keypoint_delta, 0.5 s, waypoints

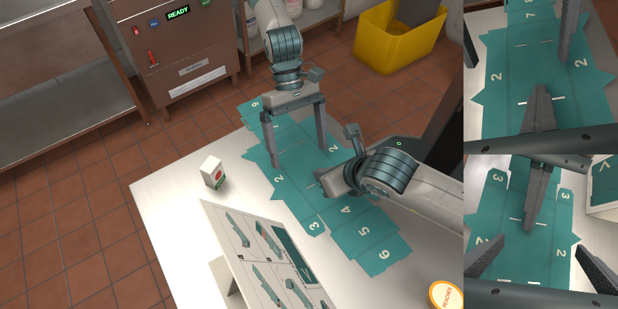R 80 631 456, 10 86 -51, -88 -16 -45, 128. L 126 674 420, -28 80 53, 89 1 46, 0. Camera 692, -11 80 59, 99 14 0

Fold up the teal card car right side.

R450518475543470520540535519 L501511502502503497502503497
